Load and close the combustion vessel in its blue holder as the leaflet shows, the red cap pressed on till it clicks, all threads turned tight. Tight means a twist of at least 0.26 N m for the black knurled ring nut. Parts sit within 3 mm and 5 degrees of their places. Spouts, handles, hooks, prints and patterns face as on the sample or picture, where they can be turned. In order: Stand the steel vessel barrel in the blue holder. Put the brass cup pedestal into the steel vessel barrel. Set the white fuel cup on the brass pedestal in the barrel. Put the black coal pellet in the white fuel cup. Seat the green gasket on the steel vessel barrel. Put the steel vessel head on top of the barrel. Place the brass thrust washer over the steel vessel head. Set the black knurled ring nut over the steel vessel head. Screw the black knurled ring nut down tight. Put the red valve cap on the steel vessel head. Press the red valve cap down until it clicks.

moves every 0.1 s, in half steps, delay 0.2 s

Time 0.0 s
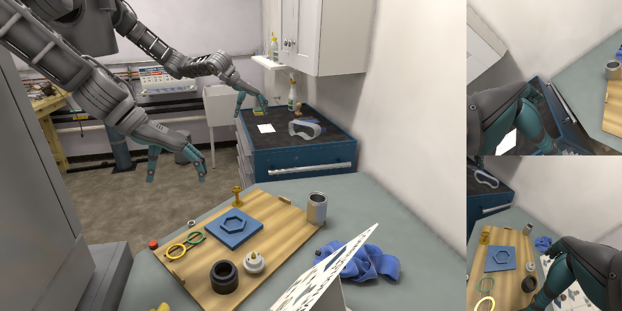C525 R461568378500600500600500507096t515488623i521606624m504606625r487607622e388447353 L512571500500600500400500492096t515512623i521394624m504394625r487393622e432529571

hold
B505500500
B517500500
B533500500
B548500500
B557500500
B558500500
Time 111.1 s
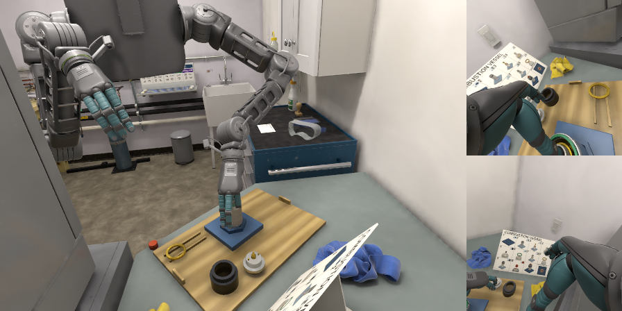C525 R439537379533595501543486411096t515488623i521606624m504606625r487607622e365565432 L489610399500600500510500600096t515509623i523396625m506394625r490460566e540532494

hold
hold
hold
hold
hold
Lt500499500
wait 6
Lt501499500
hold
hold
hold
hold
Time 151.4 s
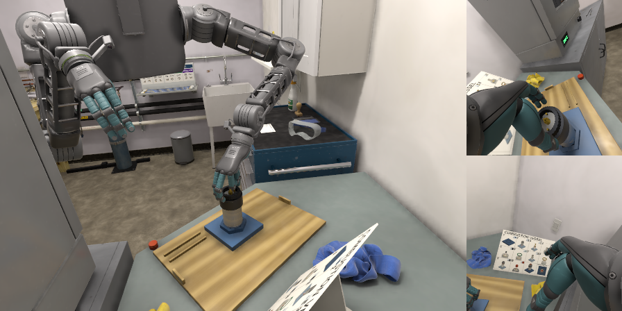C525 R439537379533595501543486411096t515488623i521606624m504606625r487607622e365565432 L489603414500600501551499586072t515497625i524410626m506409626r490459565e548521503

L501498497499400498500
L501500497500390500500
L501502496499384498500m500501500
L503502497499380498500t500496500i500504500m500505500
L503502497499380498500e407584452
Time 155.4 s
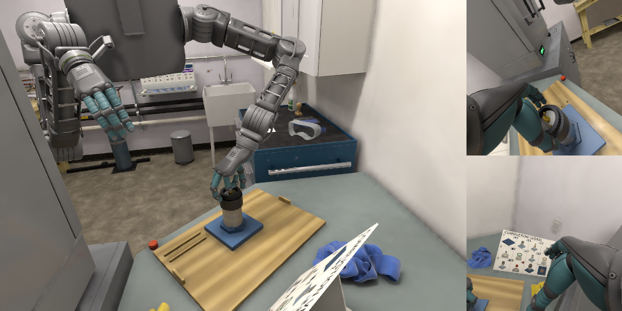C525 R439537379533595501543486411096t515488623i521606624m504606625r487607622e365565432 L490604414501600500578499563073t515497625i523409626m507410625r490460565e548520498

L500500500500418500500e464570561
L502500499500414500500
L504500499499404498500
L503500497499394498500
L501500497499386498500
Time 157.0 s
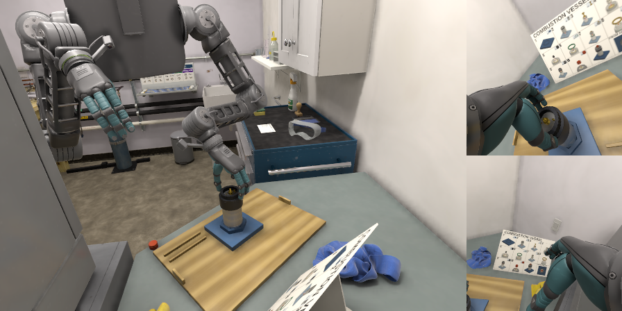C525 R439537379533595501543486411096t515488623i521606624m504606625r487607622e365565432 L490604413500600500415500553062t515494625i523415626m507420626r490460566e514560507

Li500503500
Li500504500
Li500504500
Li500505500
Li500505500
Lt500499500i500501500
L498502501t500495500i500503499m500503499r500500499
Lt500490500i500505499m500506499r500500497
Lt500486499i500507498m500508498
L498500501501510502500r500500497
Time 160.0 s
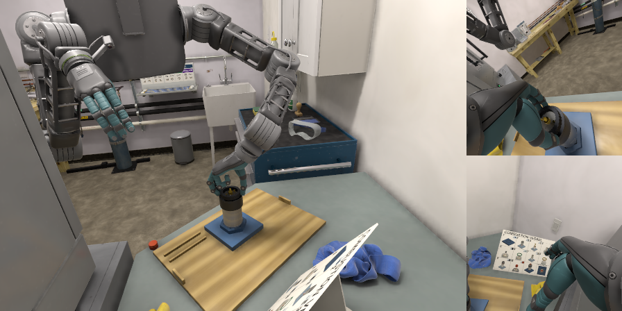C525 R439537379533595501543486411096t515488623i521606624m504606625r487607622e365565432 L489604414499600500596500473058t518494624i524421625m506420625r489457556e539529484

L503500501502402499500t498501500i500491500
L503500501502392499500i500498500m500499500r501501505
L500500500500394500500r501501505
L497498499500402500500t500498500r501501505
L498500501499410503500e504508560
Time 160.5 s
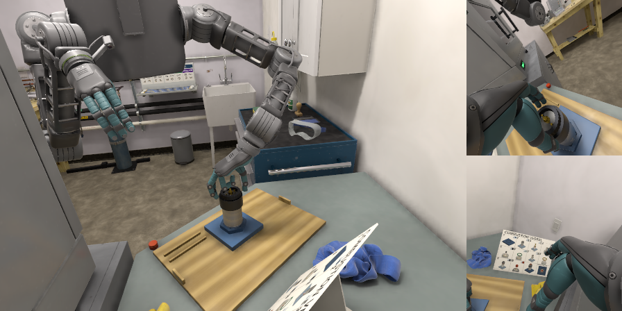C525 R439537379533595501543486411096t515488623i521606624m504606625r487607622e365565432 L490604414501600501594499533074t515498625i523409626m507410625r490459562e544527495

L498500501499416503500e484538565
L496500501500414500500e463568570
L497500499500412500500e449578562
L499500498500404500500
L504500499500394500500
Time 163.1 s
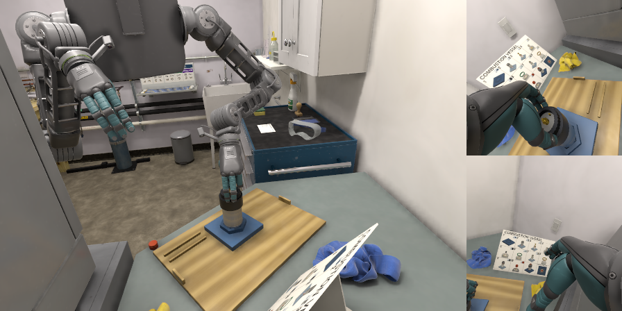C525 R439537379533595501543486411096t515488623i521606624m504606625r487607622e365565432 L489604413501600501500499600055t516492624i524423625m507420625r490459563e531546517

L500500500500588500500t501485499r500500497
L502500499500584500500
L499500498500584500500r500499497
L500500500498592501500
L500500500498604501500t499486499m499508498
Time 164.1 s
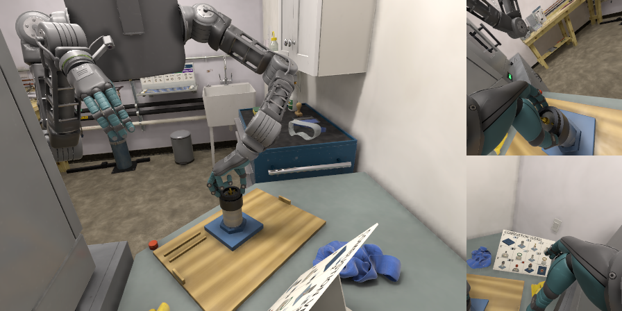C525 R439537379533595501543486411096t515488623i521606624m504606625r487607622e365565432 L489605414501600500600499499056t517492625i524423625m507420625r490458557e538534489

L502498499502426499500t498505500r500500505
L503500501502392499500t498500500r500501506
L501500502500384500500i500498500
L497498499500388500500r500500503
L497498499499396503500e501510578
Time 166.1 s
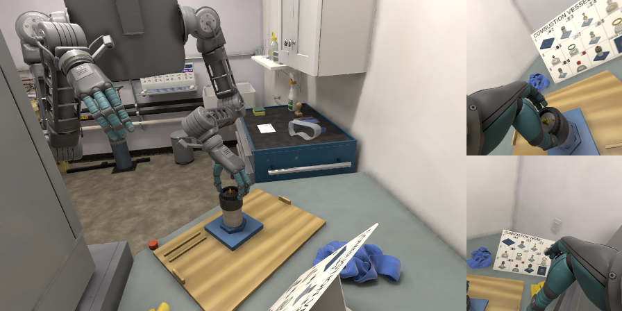C525 R439537379533595501543486411096t515488623i521606624m504606625r487607622e365565432 L490604413500600499415500552060t515493625i524418625m507418625r490460566e493568515

Li500505500m499500500
Li500501500m500501500
Lt500495500i500502500m500503499
Lt500490500i500504500m500506499r500500497
Lt501485499i499507499m500508498
L498500501500526500500
L497502499500570500500t501486499i499509499m500510498r500500497
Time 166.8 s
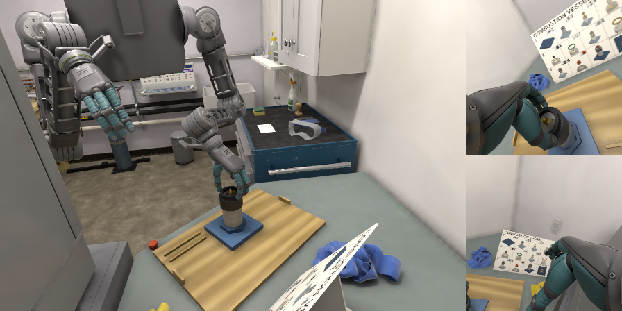C525 R439537379533595501543486411096t515488623i521606624m504606625r487607622e365565432 L490604413500600500415500553055t515492625i524423626m506422626r490460564e493568514

L498502501500604500500m500511498e616454542
L498500501500616500500m500510498r500500497
L496502501501620502500t500485499r500500497
L496502501501620502500
L497502503501614502500t499485499r500499497
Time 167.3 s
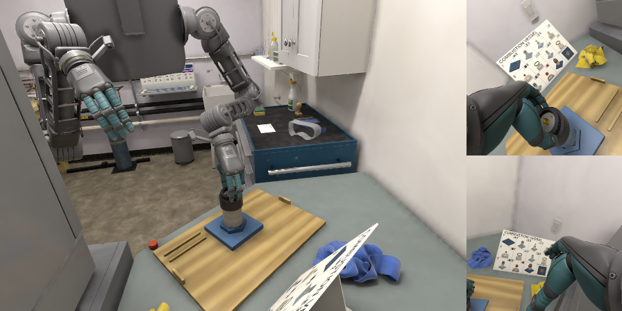C525 R439537379533595501543486411096t515488623i521606624m504606625r487607622e365565432 L490604413501600500470500595053t516492624i524424626m507423625r490460560e512560521

L499502503499606503500
L499502503499598503500e567430449
L501502502498594501500r499499499
L502502499500592500500
L502502499500598500500
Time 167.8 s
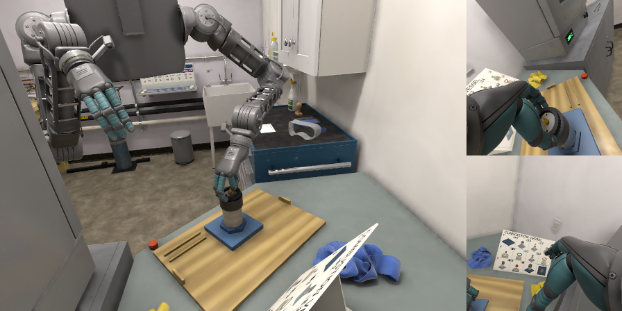C525 R439537379533595501543486411096t515488623i521606624m504606625r487607622e365565432 L489604413500600500558500581053t515492624i524424626m507423625r490459557e536541515

L502502499500608500500
L502502499500616500500t499491500i500504499m500504499
L502502499500620500500t499499500i500501500m500501500
L501500497500600500500t499502500i500498500m500498500
L503498497500558500500t499504500i499496500m500496500
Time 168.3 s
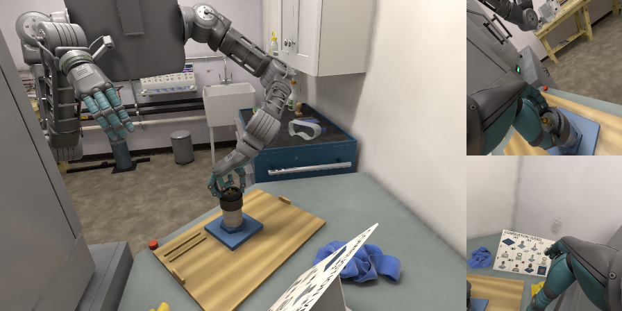C525 R439537380533595501543486411096t515488623i521606624m504606625r487607622e365565432 L489605414500600500599500515054t517492624i524424626m507423625r489458556e537538497

L503498497502500499500t498509500i499486500m500487500r500501502
L504498499502440499500i499485499r500501505
L502500499502398499500t499502500i500489499r501502506
L503500501502382499500t499496500i500497500r500501506
L500500500500382500500i500501500r500501505e516500596
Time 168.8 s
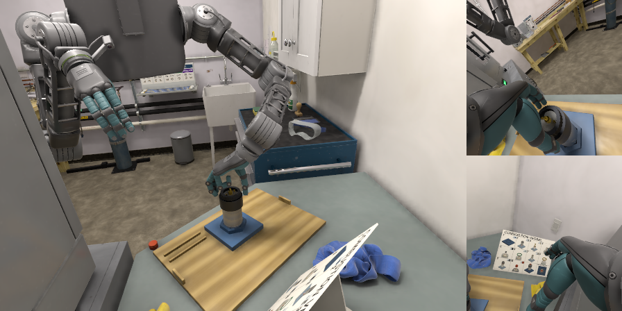C525 R439537379533595501543486411096t515488623i521606624m504606625r487607622e365565432 L489604414500600500600500496077t515502624i523409625m507411626r490459559e535538490

L497498499498386501500t500497500i500502500e487526598
L496498499499390503500r500500502e449562596
L497498499499390503500e419580589
L499500498500388500500
L504500499499384498500e390576550
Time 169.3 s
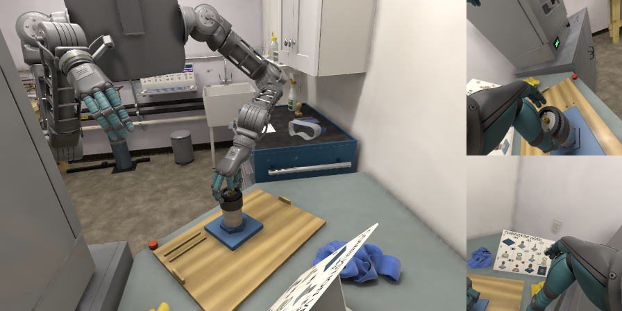C525 R439537379533595501543486411096t515488623i521606624m504606625r487607622e365565432 L489604414499600500559500581073t515497625i523410625m507409625r490460565e534543514

L503500497499382498500
L501500497500378500500
L503500497502378499500t500496500i500506500m499505500
L506500498501378497500e353550462
L504502499501386497500t500496500i500506500m500505500e408528441
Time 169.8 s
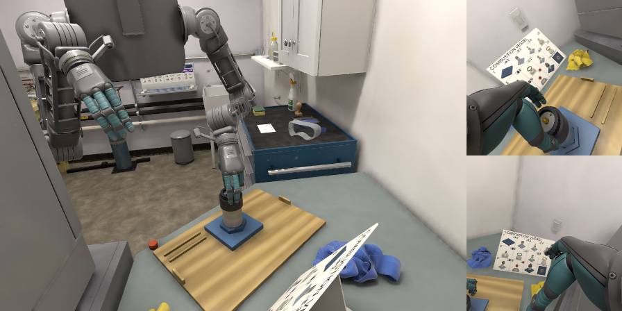C525 R439537379533595501543486411096t515488623i521606624m504606625r487607622e365565432 L489604414499600500464500593072t515497625i523410625m507410625r490460566e506563525

L500500500501424497500t500496500i500506500m500505500e462512452
Lt500496500i500505500m500505500
Lt500496500i500505500m500505500
Lt500501500i500505500m500505500
Li500505500m500505500
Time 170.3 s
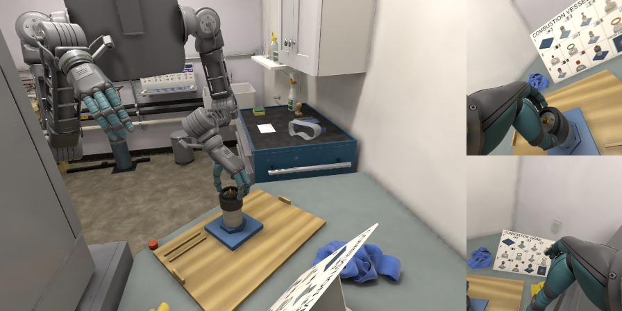C525 R439537379533595501543486411096t515488623i521606624m504606625r487607622e365565432 L490605414500600500415500553058t515492625i523419625m506418626r490460566e486569516

L502500499500498500500t500497500i500501500m500501499
L500500500500506500500t500488499i500502500m500503499r500500499
L497502499500546500500t501478498i500505499m500506498r500500497
L499502498500590500500t501472496i499511499m500511498e602470543
L500500500500614500500t502473496m500512497r500500497
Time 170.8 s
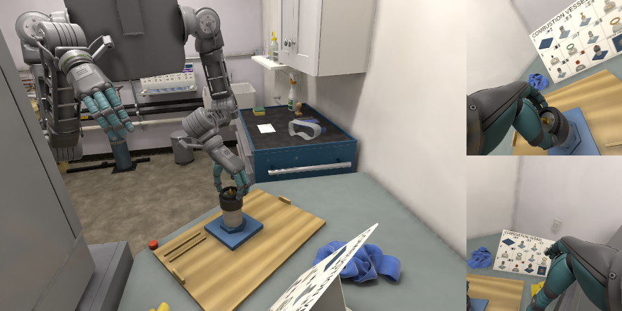C525 R439537379533595501543486411096t515488623i521606624m504606625r487607622e365565432 L490605413500600500417500556055t516491624i523422625m506420625r490460565e486569516

L499500498498620501500t502471495i499513498m500513497r500500497
L497502499498620501500
L498502501498620501500r500499497
L500500500498612501500r500499497
L500500500499604503500
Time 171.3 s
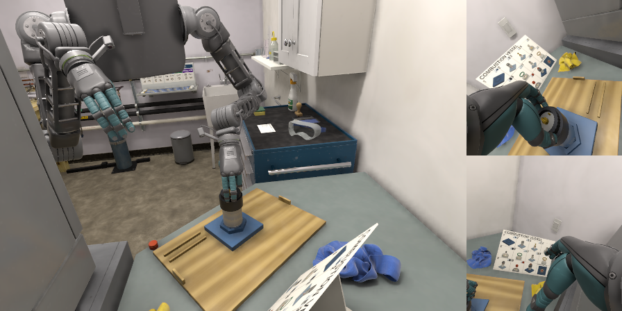C525 R439537380533595501543486411096t515488623i521606624m504606625r487607622e365565432 L489605413500600501490500599053t516490624i524423625m506422625r490460561e516558523

L501500497499576503500t500472495r500499498
L501500496499538503500
L499500496498512501500
Lt496472495m500511498r500499499
hold
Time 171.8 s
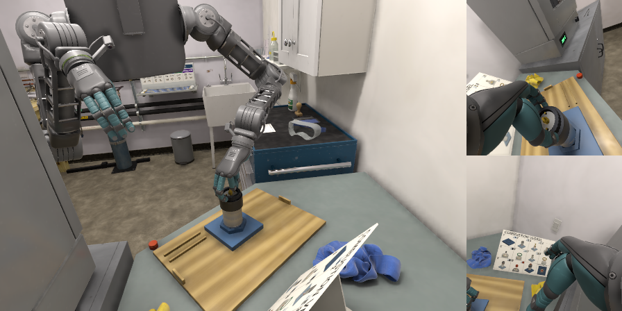C525 R439537380533595501543486411096t515488623i521606624m504606625r487607622e365565432 L489605414500600500559500581052t519490624i524423625m506422625r490458557e534543515

L499500496498510501500
L499500498500542500500t495472495r500499499e517482469
L499500498500576500500
L499500498499570503500
L497500497499538503500t493472495
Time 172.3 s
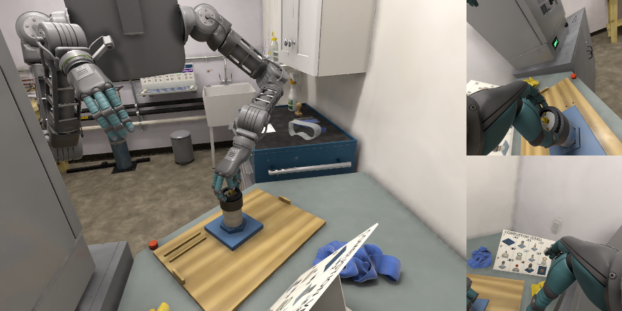C525 R439537380533595501543486411096t515488623i521606624m504606625r487607622e365565432 L489605414501600500567500574052t519490624i523423625m506422625r490457556e535542513

L497500499
Lt487472495
Lt486472495
Lt494482498i500508499m501506498
Lt498496500i500502500m500502500
Lt500502500i500498500m500498500
Lt499503500i500496500m500496500
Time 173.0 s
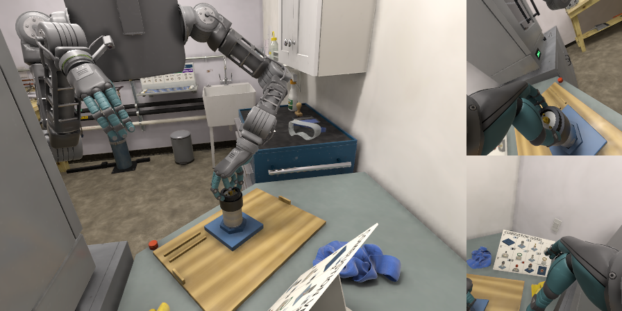C525 R439537379533595501543486411096t515488623i521606624m504606625r487607622e365565432 L489605414500600500586500551052t523490624i522422625m505423625r490456556e536541507

Lt498505500i500492500m500491500r500501501
Lt494508500i501489500m501487500r500502505
L500498500t491507500m501490500r500503506
Lt493502500m501495500r500503507
L500494500t496498500r500501505
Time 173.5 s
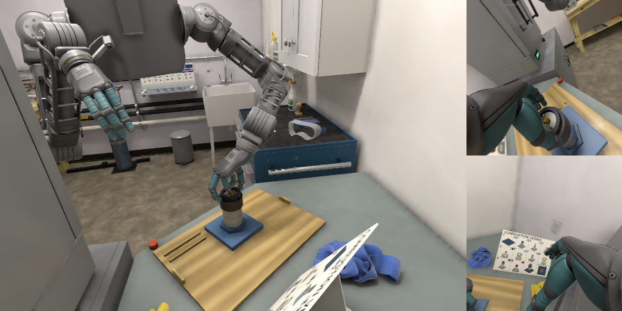C525 R439537379533595501543486411096t515488623i521606624m504606625r487607622e365565432 L489605413500600500587500550070t521498624i523413625m505412625r490458558e536541507

L502484499r500500504
L502472499
L500470500r500500502
L500476500
L498486501
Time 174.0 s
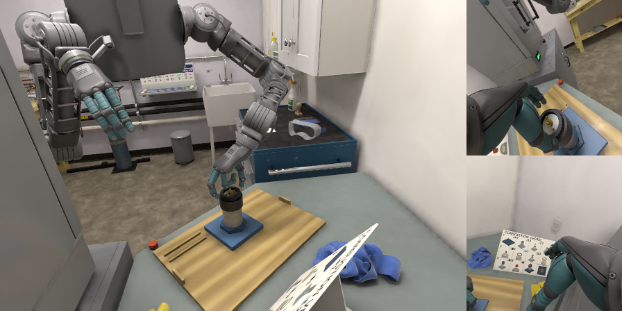C525 R439537379533595501543486411096t515488623i521606624m504606625r487607622e365565432 L489601413500600500587500549073t516497624i523410625m506410625r490460565e537540507

hold
L500500500
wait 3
L497486499
L491476499500496500500t500494500i500506500m500506500
L468480494500492500500t500488500i500512500m500512500
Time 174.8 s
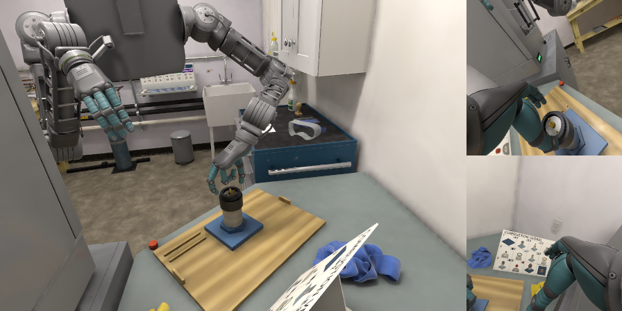C525 R439537379533595501543486411096t515488623i521606624m504606625r487607622e365565432 L489598413500600500587500549072t515497624i523410625m506410625r490460566e538539507

L442498492500488500500t500488500i500512500m500512500
L416518489500484500500t499489500i500510500m500510500
L404532486500480500500t499497500
L399542484500478500500t500498500
L399546484500478500500t500501500i501500500
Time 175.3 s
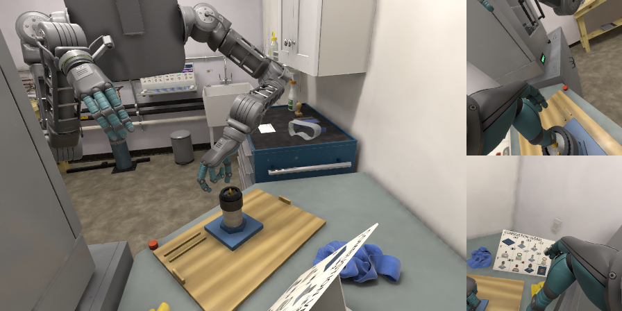C525 R439537379533595501543486411096t515488623i521606624m504606625r487607622e365565432 L481596412500600500584500555050t516487624i523421625m506421625r490460566e535542505

L402550485500478500500t501494499i500503499m500504499r500500499
L404554485498478501500t500497500i500501500m501500500r501500500
L406556486498478501500t500491499i499505500m500504499r500500499
L406558486500478500500t500501500i500499500m500498500r500500501
L408560485499478498500i500499500
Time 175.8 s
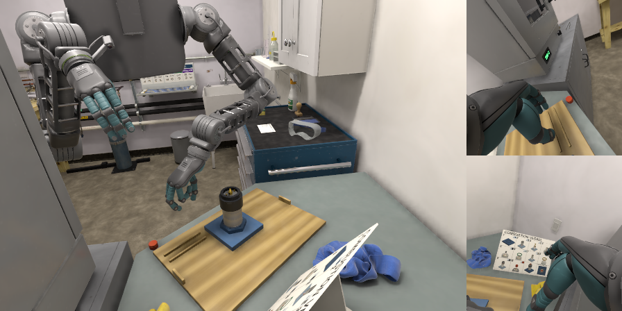C525 R439537379533595501543486411096t515488623i521606624m504606625r487607622e365565432 L454608408500600500571500571039t515481624i524427625m506427625r490460566e520555499

L413562486499478498500
L427562489500482500500
L442558492498484501500
L466548495498488501500
L482534498
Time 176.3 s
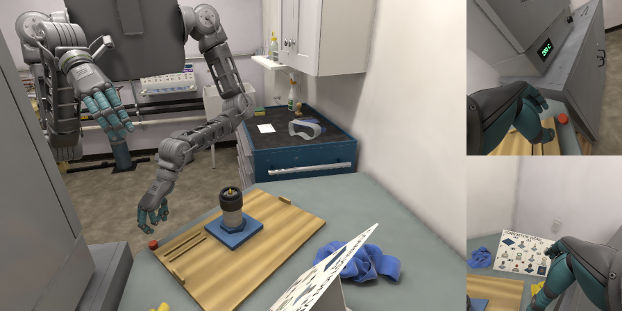C525 R439537379533595501543486411096t515488623i521606624m504606625r487607622e365565432 L434622404500600501557499582040t515481624i523426625m506425625r490460567e498565496

L497518497499496498500
L499506498
L501502502500500500500
hold
L502500499
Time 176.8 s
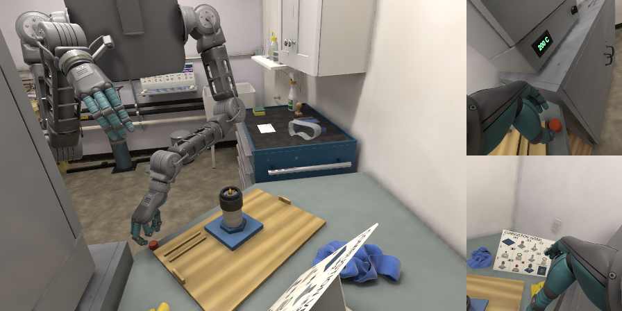C525 R439537379533595501543486411096t515488623i521606624m504606625r487607622e365565432 L427631403500600500551500586041t515481624i523426625m506425625r490460567e491567496

hold
L500506500
L500516500
L501528502
L500536500
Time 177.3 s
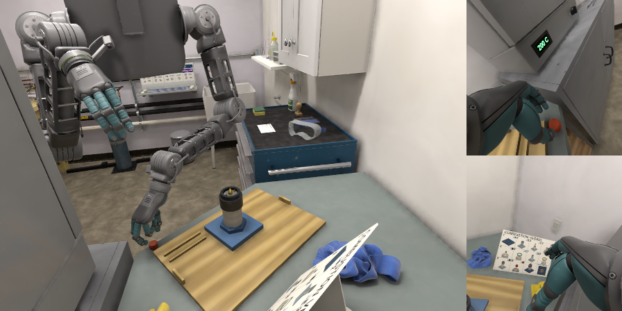C525 R439537379533595501543486411096t515488623i521606624m504606625r487607622e365565432 L427632403500600500552500586041t515481624i523426625m506425625r490460567e491567496

L500536500t500496500i500504500m500504500
L499528498
L500516500t500496500i500504500m500504500
Lt500497500i500504500m500504500
L500502500t500497500i500504500m500504500
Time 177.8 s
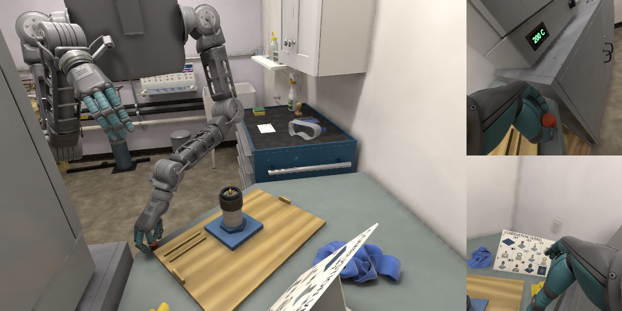C525 R439537379533595501543486411096t515488623i521606624m504606625r487607622e365565432 L427640403500600500552500586035t515479624i523429625m506428625r490460567e489567495

Lt500497500i500504500m500504500
L500500500t499497500i500504500m500504500
Lt499497500i500504500m500504500
Lt500497500i500504500m500504500
Lt500501500i500499500m500504500
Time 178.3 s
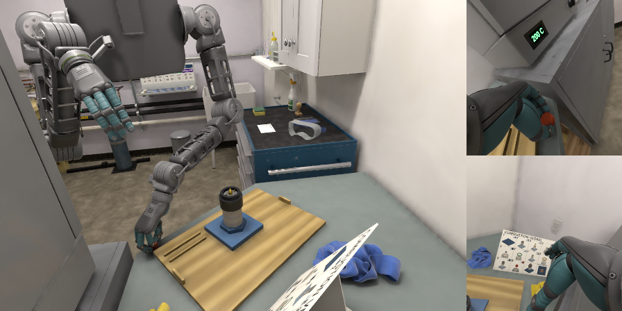C525 R439537379533595501543486411096t515488623i521606624m504606625r487607622e365565432 L427641403500600500552500586026t515475624i523434625m506433625r490460567e489567495

Li500499500m500504500
Lt501494499i500503499m500501499r500500499
Lt502480495i499510497m500506497r500500497
Lt502478494i499511497m500507497
Lt501483495i499509497m500507497r500500497
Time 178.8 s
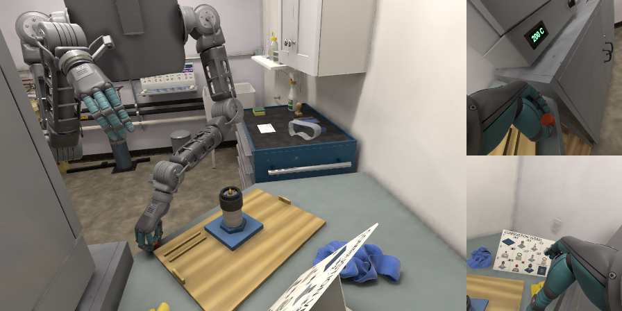C525 R439537379533595501543486411096t515488623i521606624m504606625r487607622e365565432 L427640403500600500552500586023t515475624i524435625m506438625r490460567e489567495

Lt502481494i498511497m500509496r500500497
Lt502478492i497513496m499511495r500500497
L500498500t503476492r500500497
L500484500500498500500t503475491i498514495m499512495r500500497
L504468501500496500500t503475491i498515495
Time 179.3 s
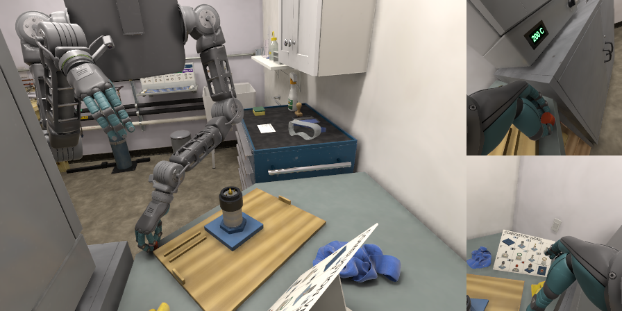C525 R439537379533595501543486411096t515488623i521606624m504606625r487607622e365565432 L427641403500600500552500586019t515471624i524437625m506437625r490460562e489567495

L522450503500488500500t503474490m500512495r500499497
L542436507500480500500t503473490
L565426511500472500500i497515495m500512495
L580424512500466500500t503471489i497517494m500514494r500499499
L592424515502464499500t504468486i497518493m500515493
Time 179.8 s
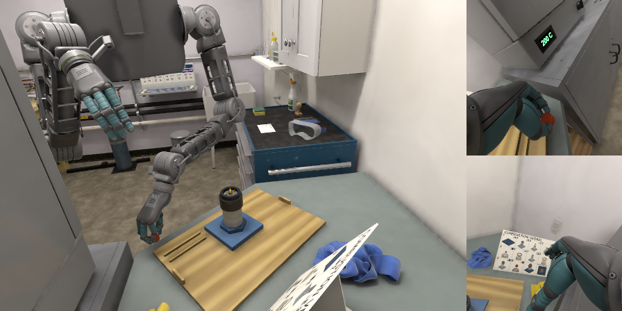C525 R439537379533595501543486411096t515488623i521606624m504606625r487607622e365565432 L430633404500600500547500588019t515471624i524437625m505438624r490459558e492568500

L594426516502464499500t504467486r500499499
L596430515500464500500r500499499
L596434515500464500500
L598436515502466499500
L600436514502466499500e535486528
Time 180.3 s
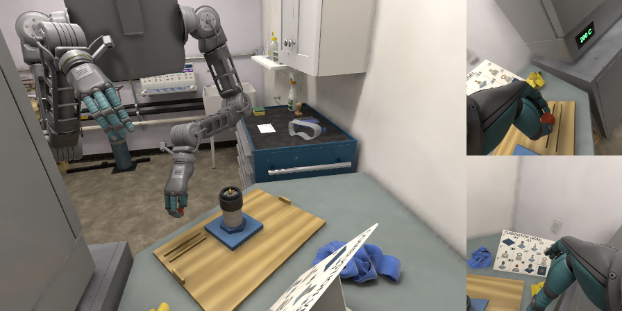C525 R439537379533595501543486411096t515488623i521606624m504606625r487607622e365565432 L453612408500600500516500599018t515471624i523437625m506438624r490458556e499566512

L603440515500466500500
L601446518500466500500
L592460515502470499500
L576476512501474497500
L551498506499482498500
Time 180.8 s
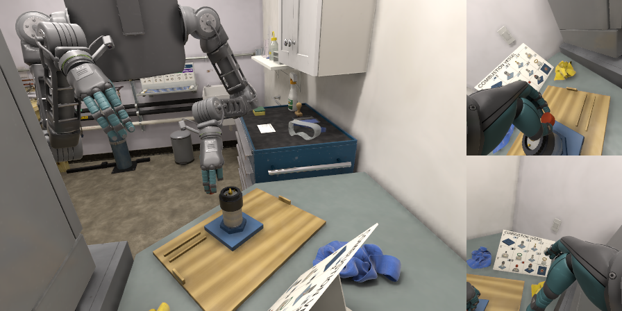C525 R439537379533594501543486411096t515488623i521606624m504606625r487607622e365565432 L479597412499600500486500599018t515471624i523437625m506438624r490457556e507563521

L527514505500490500500
L509516501
hold
hold
hold
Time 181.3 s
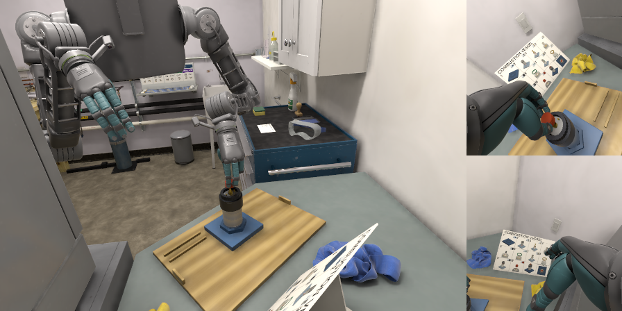C525 R439537379533595501543486411096t515488623i521606624m504606625r487607622e365565432 L490595414500600500472500596018t515471624i523437625m506438624r490457556e509561524

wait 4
L502498499
hold
hold
hold
L498510501503500497500
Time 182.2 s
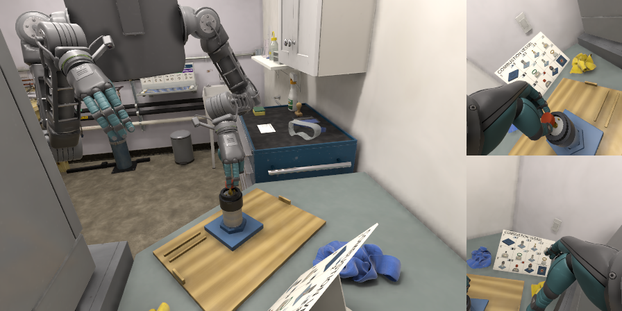C525 R439537379533595501543486411096t515488623i521606624m504606625r487607622e365565432 L490595414500600500473500596018t515471624i523437625m506438624r490457556e509561524

L498518501505500496500
L497522499
L500522500
hold
hold
L500502500
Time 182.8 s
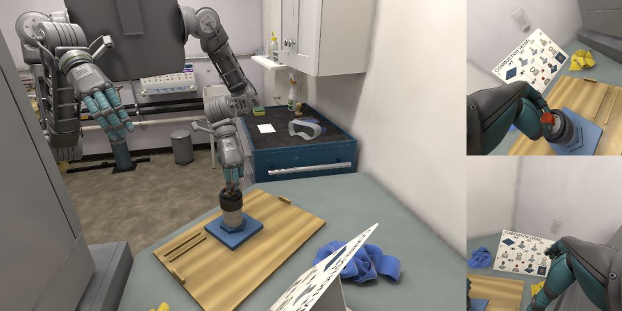C525 R439537379533595501543486411096t515488623i521606624m504606625r487607622e365565432 L490599414501600502473498596018t515471624i523437625m506438624r490457556e508562523

hold
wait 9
L500500500t503470488i498517494m499513495
Lt501486496i499508498m500506498
Lt500501500i500499500m500499500
Lt500503500i499497500m500498500
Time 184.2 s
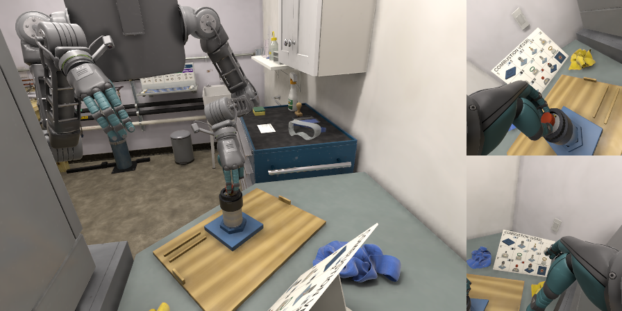C525 R439537379533595501543486411096t515488623i521606624m504606625r487607622e365565432 L490600414501600502473498596018t515471624i524437625m506438624r490457556e508562524

L500500500t500504500i499495500m500496500
L500496500t500507500i499491500m500490500r500501503
L500484500499500498500i500492500m500490500r500501505
L500470500497500497500t501504500i500495500m500494500r500501506
L501464502486500496500t501501500r500501506
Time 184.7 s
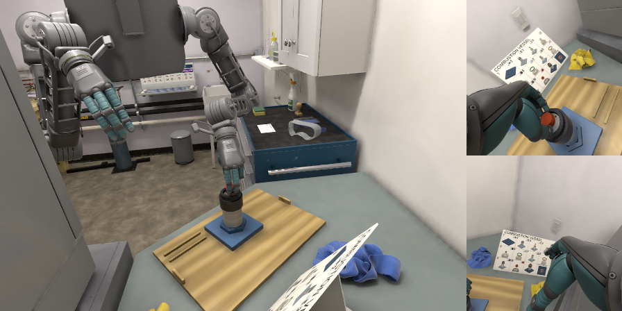C525 R439537379533595501543486411096t515488623i521606624m504606625r487607622e365565432 L490600414501600502473498596028t514476624i523432625m506433625r490457556e508562523

L500464506475500496500r500501505
L499466509469500496500t500499500r500501504
L498468507469500496500
L499474504475500496500
L499484504484500497500
